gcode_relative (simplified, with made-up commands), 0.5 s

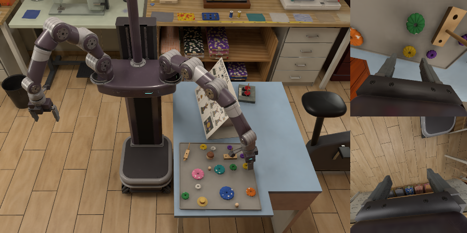R 323 -432 248, 0 0 -100, 0 100 0, 94. L 457 599 52, -2 21 -98, -100 -8 0, 63. Base. Camera 1305 183 1374, -66 2 -75, 1 100 1

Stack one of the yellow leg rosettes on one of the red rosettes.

T2 G91 G1 X0.3 Y1.2 Z-17.0 A0.4 B0.0 C0.5 S51.6
